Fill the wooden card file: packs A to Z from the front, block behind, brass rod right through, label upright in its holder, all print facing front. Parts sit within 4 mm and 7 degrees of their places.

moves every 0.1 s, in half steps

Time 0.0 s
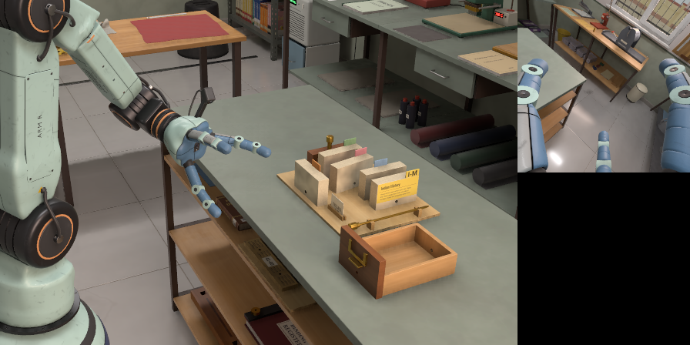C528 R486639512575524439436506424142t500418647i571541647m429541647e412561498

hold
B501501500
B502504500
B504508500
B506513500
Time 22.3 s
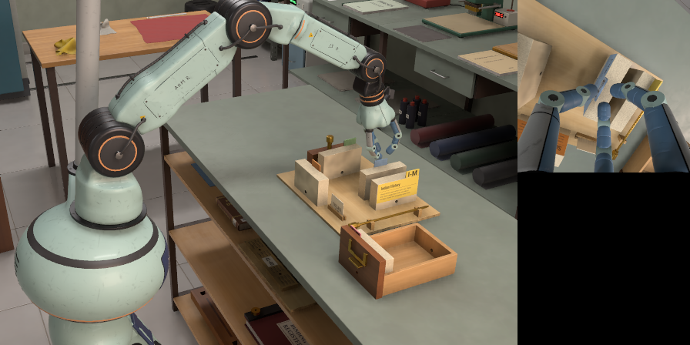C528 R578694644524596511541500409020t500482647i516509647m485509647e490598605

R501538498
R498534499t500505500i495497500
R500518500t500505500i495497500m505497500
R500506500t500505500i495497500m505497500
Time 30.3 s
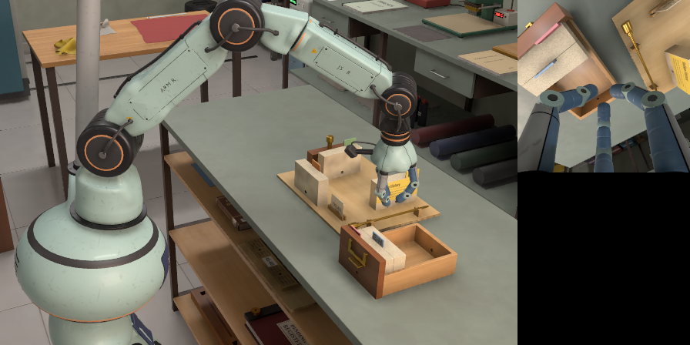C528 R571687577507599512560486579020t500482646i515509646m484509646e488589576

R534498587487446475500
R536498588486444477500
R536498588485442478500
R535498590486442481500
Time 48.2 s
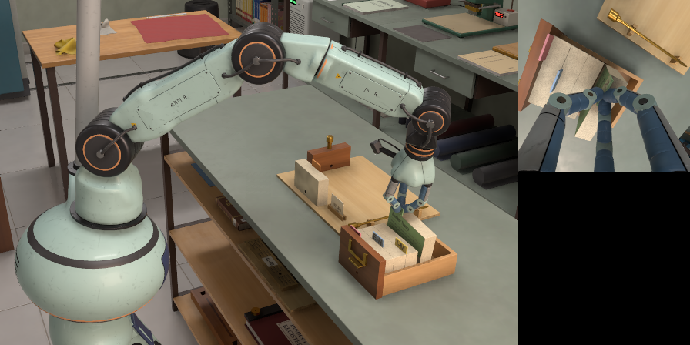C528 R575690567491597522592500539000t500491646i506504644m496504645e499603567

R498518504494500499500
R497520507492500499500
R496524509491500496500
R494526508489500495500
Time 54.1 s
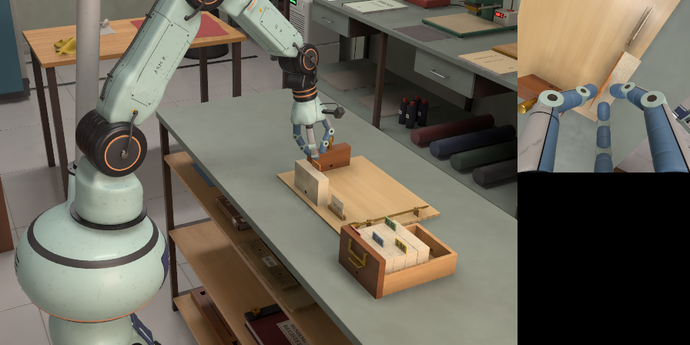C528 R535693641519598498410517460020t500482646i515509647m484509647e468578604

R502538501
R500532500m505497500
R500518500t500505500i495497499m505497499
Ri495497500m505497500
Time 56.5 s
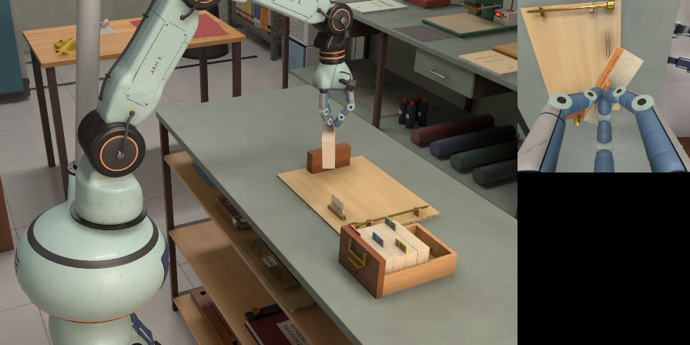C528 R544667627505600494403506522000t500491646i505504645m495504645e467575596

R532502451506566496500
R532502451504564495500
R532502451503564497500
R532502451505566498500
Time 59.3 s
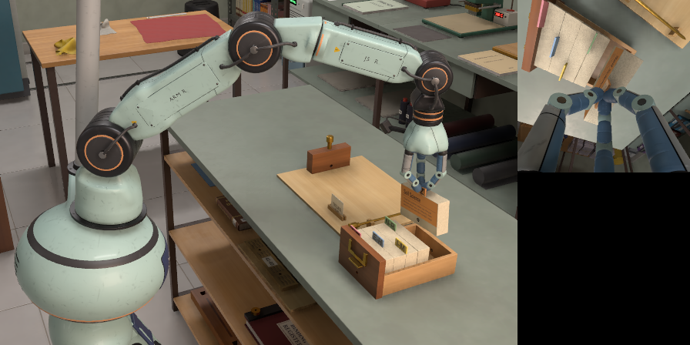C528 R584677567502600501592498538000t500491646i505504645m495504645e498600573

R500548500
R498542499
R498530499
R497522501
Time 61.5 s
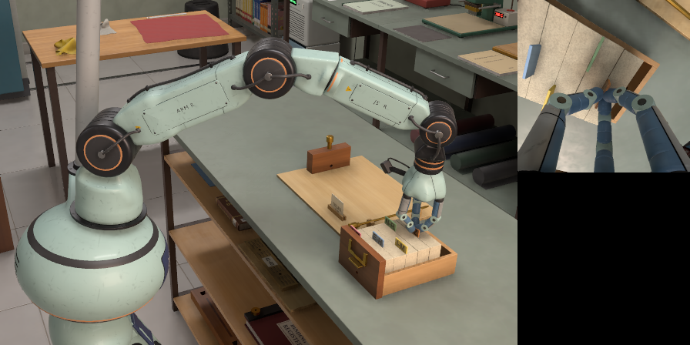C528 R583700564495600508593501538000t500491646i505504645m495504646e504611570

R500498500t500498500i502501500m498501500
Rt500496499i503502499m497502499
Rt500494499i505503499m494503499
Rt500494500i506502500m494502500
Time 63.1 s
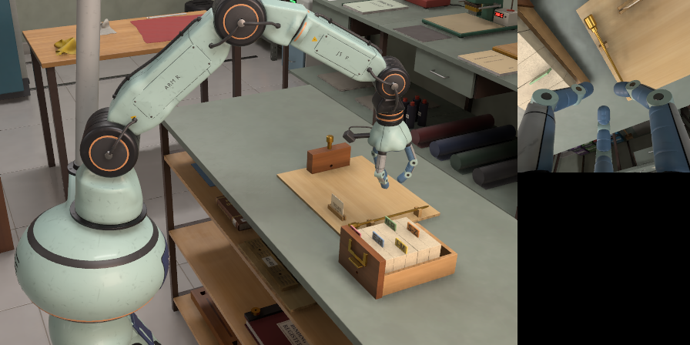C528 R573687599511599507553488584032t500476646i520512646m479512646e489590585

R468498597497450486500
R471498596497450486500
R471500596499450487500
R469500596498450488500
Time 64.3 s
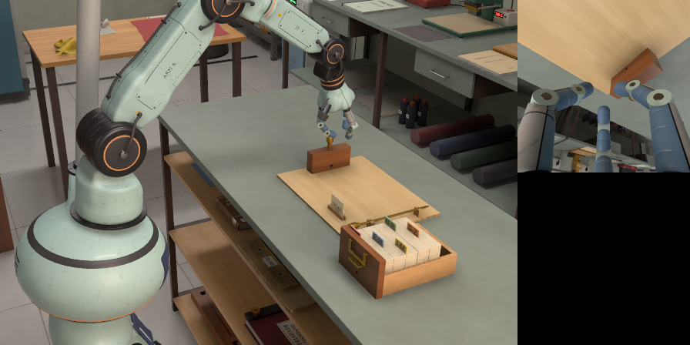C528 R554687663523595520442497582032t500476646i520512646m479512646e476585607

R473514586497464492500
R476522575497476497500
R484524556499488497500
R489522535
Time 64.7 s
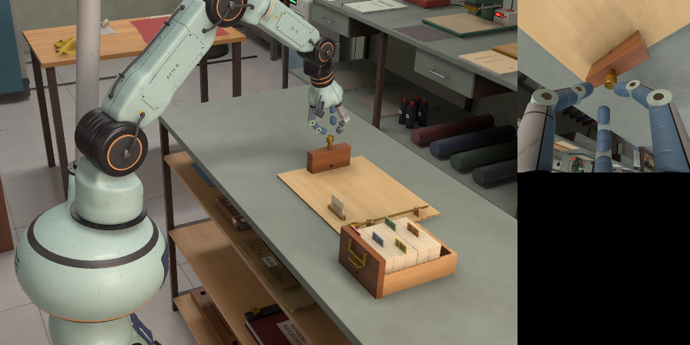C528 R550691677523595522430500572032t500476646i520512646m479512646e477589615

R495512515
R498502504
hold
hold
R500516500
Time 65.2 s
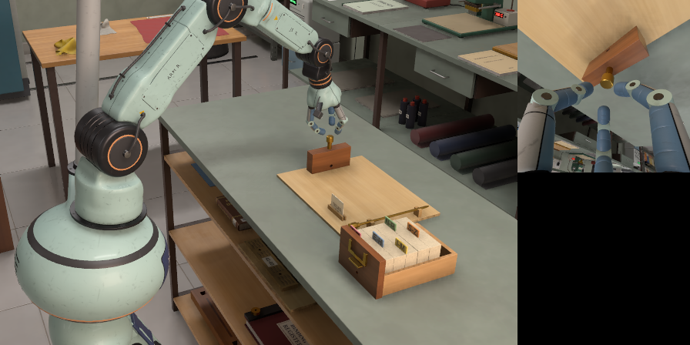C528 R549692678523595522430500572032t500476646i520512646m479512646e477590616

R500532500t500505500i497498500m503498500
R500538500
R500534500i497498500m503498500
R500520500t500505500i496498500m503498500
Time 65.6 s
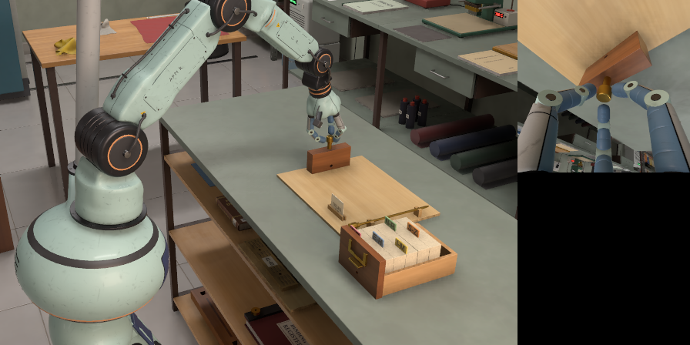C528 R549699678523595522431500572025t500481646i518510646m482511646e479593618

Rm503498500
Rt500505500i496498500m503498500
Rt500499500i501500500m504498500
Rt500499500i501500500
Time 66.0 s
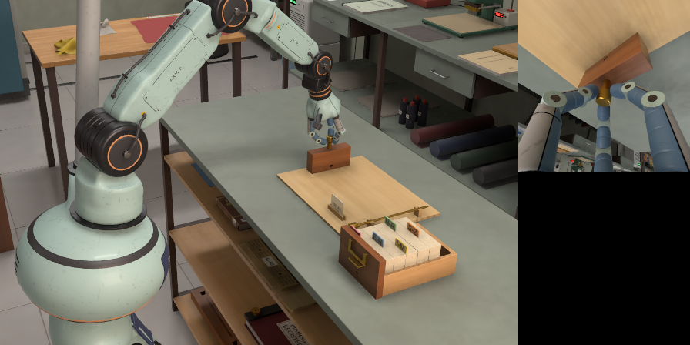C528 R549700678523595522431500572019t500483647i516509647m485509646e479593618

Rm504498500
Rt500507497i493496497m505497497
Rt500514494i484491492m513492492
R501498498t500516493i482490490m517491490
R500482500497500503500t500517492i480488488m519489488
R500462500496500505500t500518490i477486485m522487485
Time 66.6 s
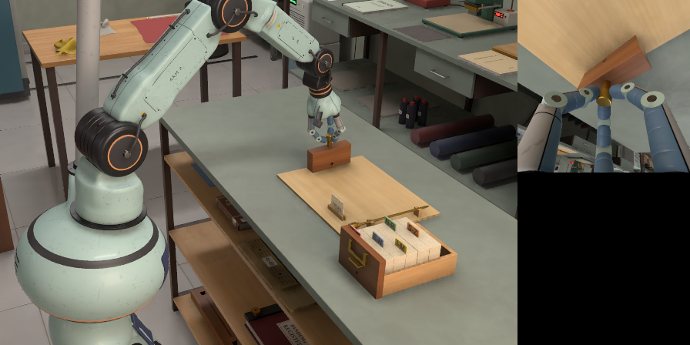C528 R549698678522595521431500572014t500486646i514509646m487508646e479593618

R501440498496502505500t500519489i476485483m523486483
R503422493497504503500t500518490i477486485m521487485
R511414474497514503500t500520488i475485482m524486482
R521418452496526505500t500523486i472483479m526484480
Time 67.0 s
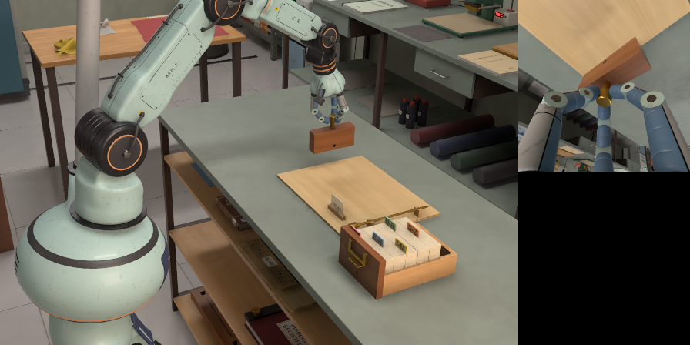C528 R551682674521596517436500577014t500486646i514509646m488507645e476588615

R531440428496538505500t500525484i469482476m529483477
R538462412496548505500
R542478405497552503500
R542484403497552503500
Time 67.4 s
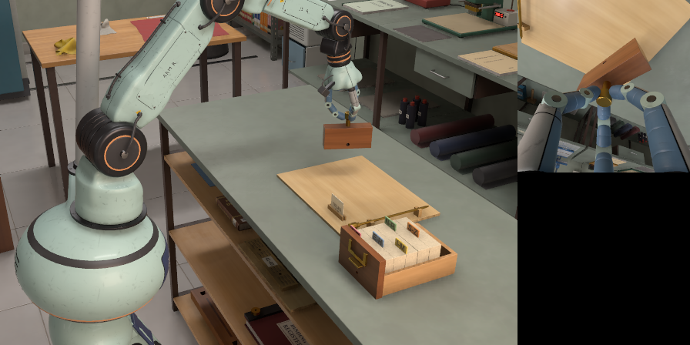C528 R559674655522597507467501594013t500487646i514509646m488507645e475584608

R541486400496552500500
R541488402496552498500
R542488405496552498500
R542490403496552498500
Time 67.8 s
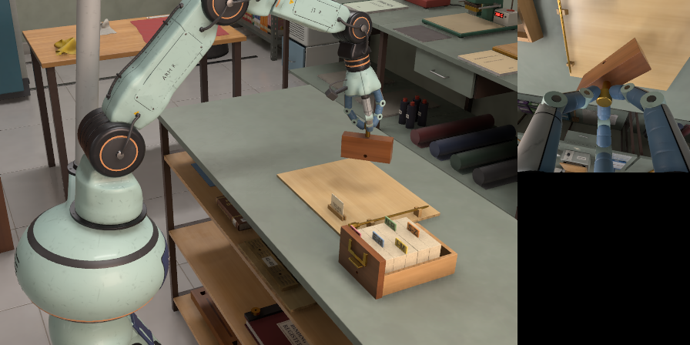C528 R568671633523597496506503600013t500487646i514509646m488507645e478584602

R542492403497552497500
R543494401495554496500
R541494402496554494500
R542496403496552494500
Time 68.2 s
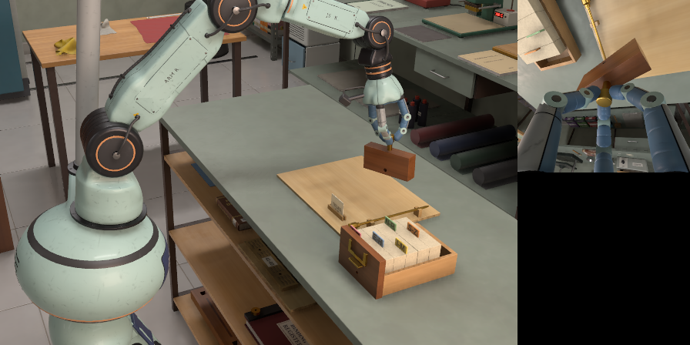C528 R577670612522596485545504589013t500487646i514509646m488507645e483587597

R542498403494552493500i470481475
R542500403494550493500
R542504403496538494500
R541510402498524495500
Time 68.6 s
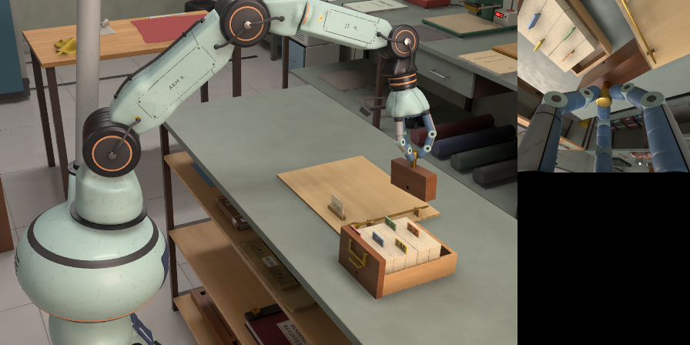C528 R586671590519595475571504570013t500487646i514509646m488507645e490592591

R538514408499512497500
R535512415
R527512433
R519508452
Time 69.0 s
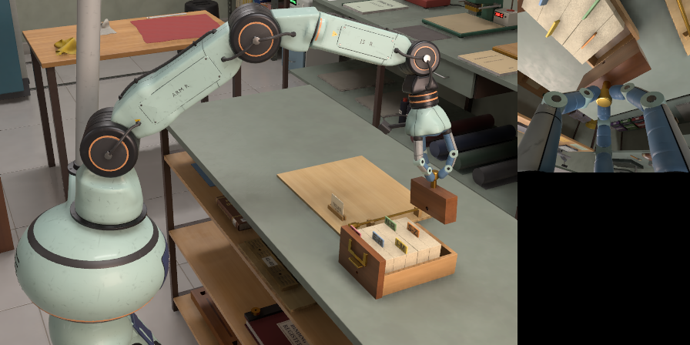C528 R593674573519595475573504568013t500487646i514509646m488507645e496598584

R510502476
R502500494
Ri469481475m529484478
hold
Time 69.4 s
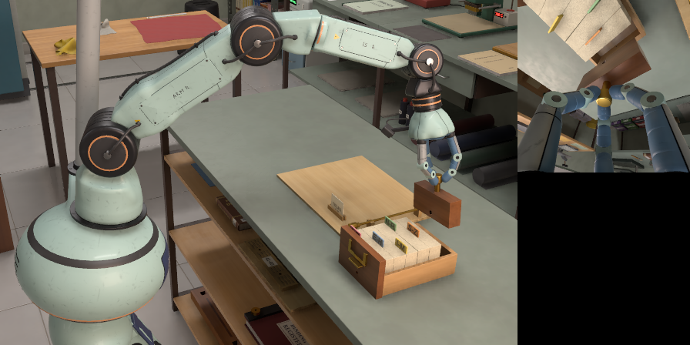C528 R594674571519595474573504568013t500487646i514509646m488507645e497599583

R500502500
R498518499499498502500
R494536498498496506500
R493542497
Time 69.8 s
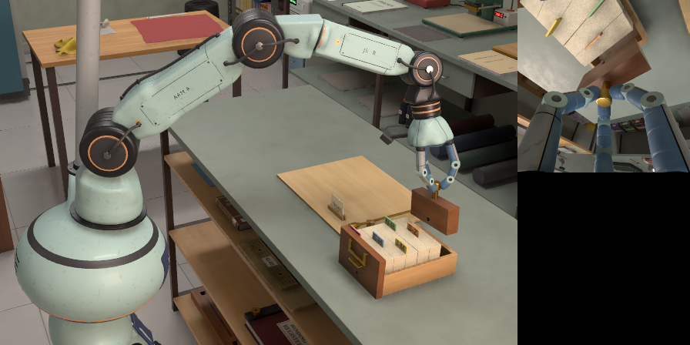C528 R593679571517595474572506569013t500487646i514509646m488507645e498600583

R491538496500498500500
R489530495
R491522496
R494518498
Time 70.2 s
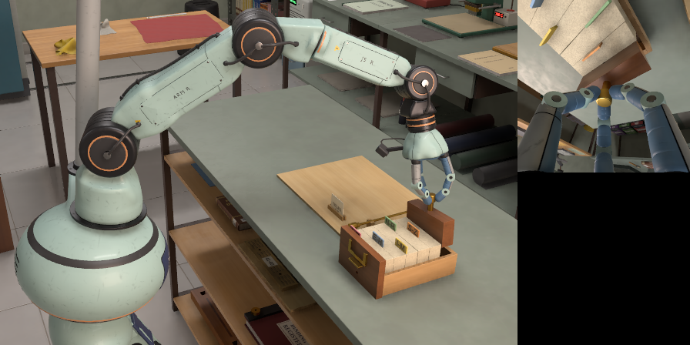C528 R591686570518595474572506569013t500487646i514509646m488507645e498600583

R496516498
R497516501
R498514504
R498514506
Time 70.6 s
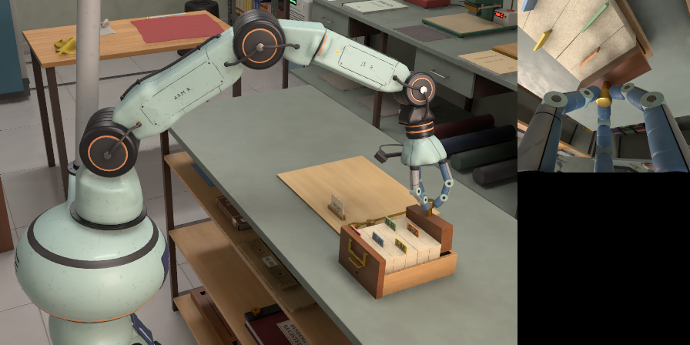C528 R591689571518595474572506569013t500487646i514509646m488507645e498601583

R498514506
R501516503502500501500
R503518497506500502500
R505522489509500504500
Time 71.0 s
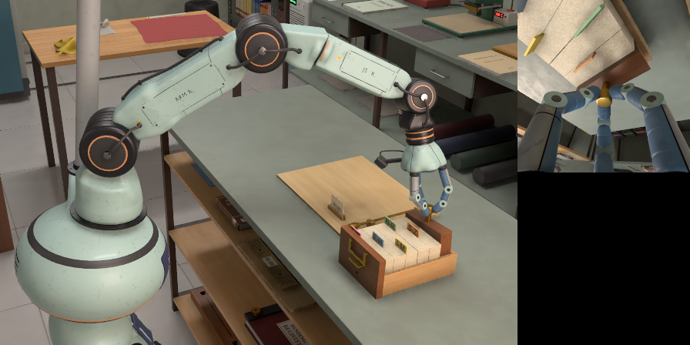C528 R591693571517596477572505569013t500487646i514509646m488507645e499603582

R506524487513500506500
R505524489511500505500
R503520493507500503500
R502518496
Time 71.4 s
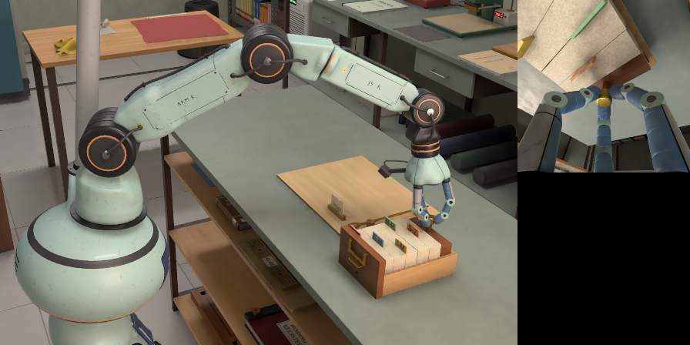C528 R592699569513598483572502570013t500487646i514509646m488507645e502607579

R500514500
Rt499524485i469480474m528485479
R500502500
R500500500
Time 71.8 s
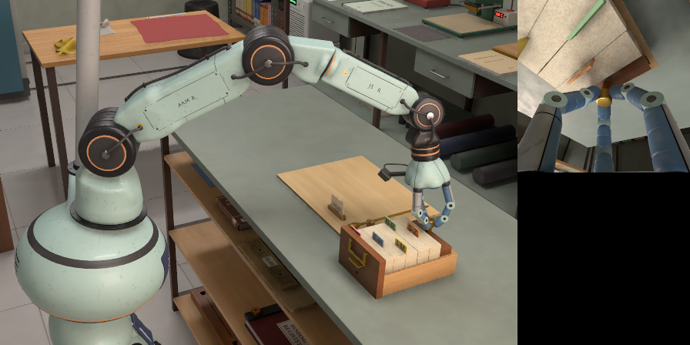C528 R592700569513598483572502570013t500487646i514509646m488508645e503608579

hold
Rt499519489i475485482m522488485
Rt500507497i491494495m508496496
R500498500t500499500i501500500m499500500
Rt500497500i503501500m498501500
Rt500497500i503501500m498502500
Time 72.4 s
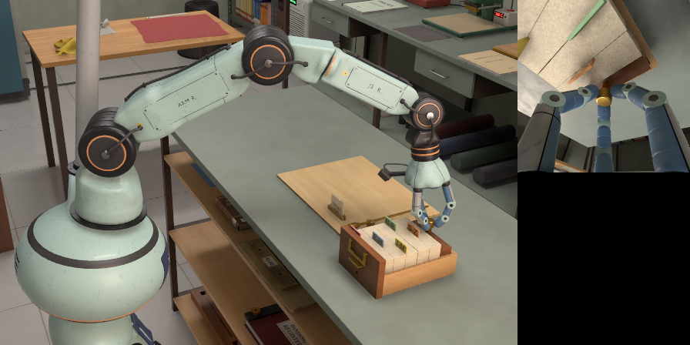C528 R592700569513598483572502570019t500484646i516510646m486509646e503608579

hold
Rm499501500
R500496500t500498500m498500500
R500476500t500497500
R497456503t500495500i502501500m496502501
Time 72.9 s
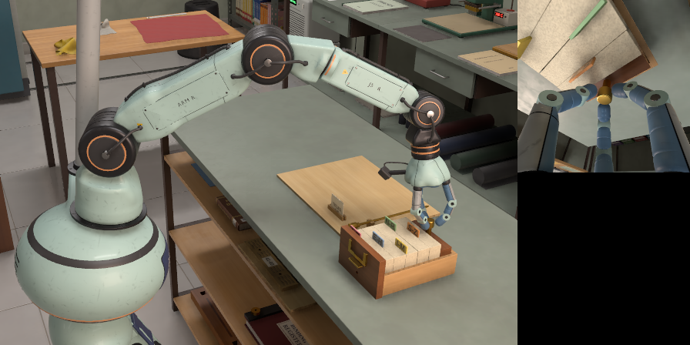C528 R592698569513598483572502570023t500481646i518510646m484510646e502607579

R482446512506508496500
R464452522512518492500
R452474529515524491500
R444498534517528492500m499500500
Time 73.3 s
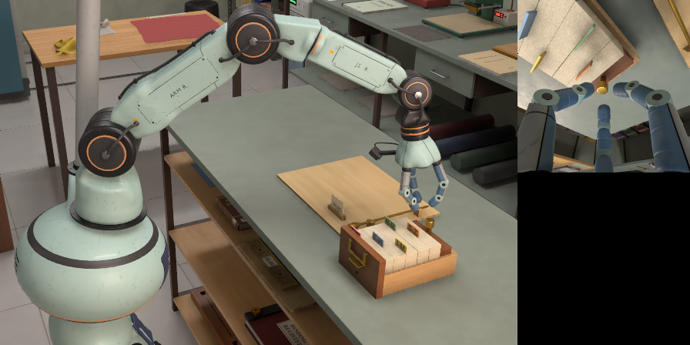C528 R585689573517598488579494561029t500477646i519511646m481511646e494596580

R440510537518532493500
R438514536519532497500
R438516538519532502500
R439518539517534507500
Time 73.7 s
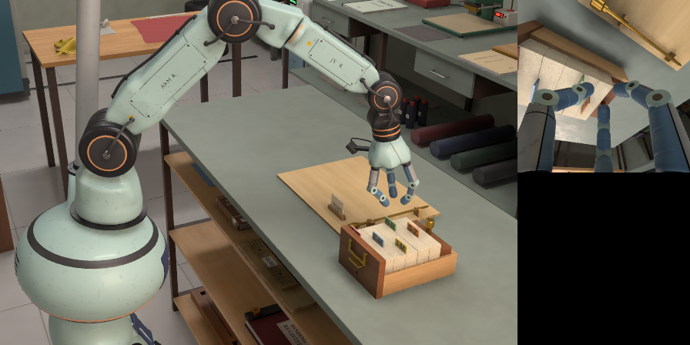C528 R572692582518598497591484538029t500477646i519511646m480511646e486586581

R439524541515534511500
R439534539512530512500
R446552533510522511500
R454566530508516508500
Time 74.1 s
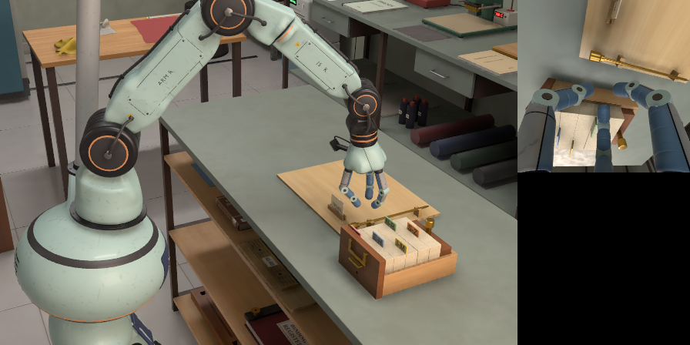C528 R559700590511599503598489516029t500477646i519511646m480511646e483585584

R469560521505508504500
R481546514
R491524505
R497508501
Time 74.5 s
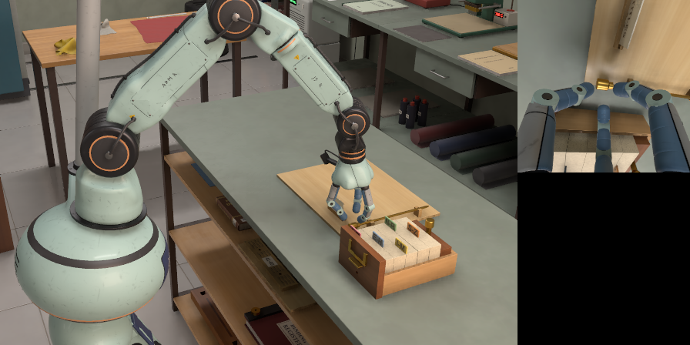C528 R554710593509599505599490512029t500477646i519511646m480511646e486587585

hold
hold
R502512501
R502524501
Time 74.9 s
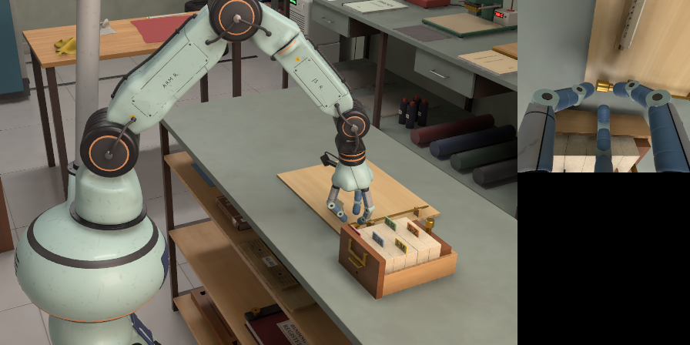C528 R554711593509599505599490512029t500477646i519511646m480511646e487588585

R502528501
R502524501t500504500i497498500m504498500
R500522500
R500522500t500504500i497498500m504498500
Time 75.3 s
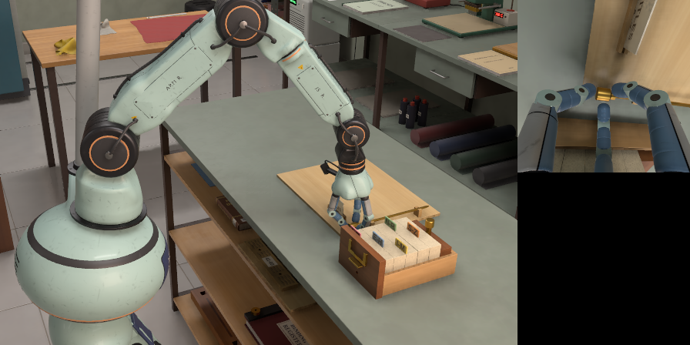C528 R554717593509599505599490512023t500481646i517510646m483510647e489591585

Rt500504500i496498500m504498500
R500504500t500504500i500501500m504498500
Rt500501499i498499499m502499499
Rt500504498i493496497m506497497
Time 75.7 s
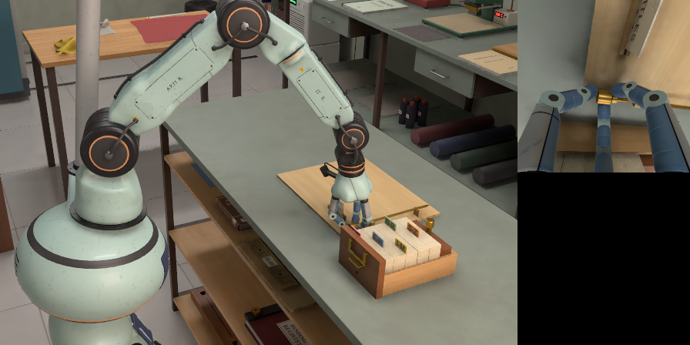C528 R554718593509599505599490512019t500483646i517510646m486508646e490591585

Rt500507496i488493494m510494494
Rt500508496i487493493m510494494
Ri488494494
Rm509495495
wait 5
R500498500
R500490500501500498500
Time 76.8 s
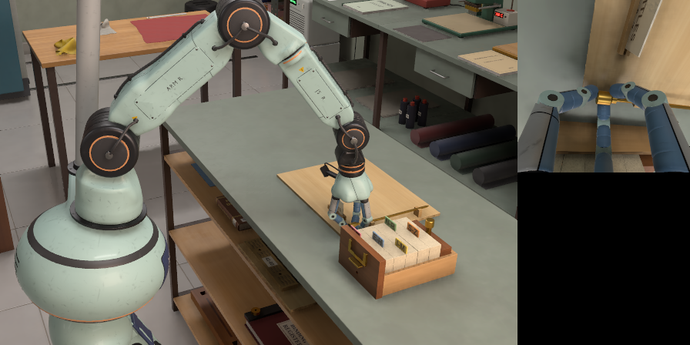C528 R554718594509599505599490512016t500484645i516508646m487507645e490591585

R500482500502500494500
R500478500502502494500
R498480499502500494500
R498488499t500508496i486492492m510495494
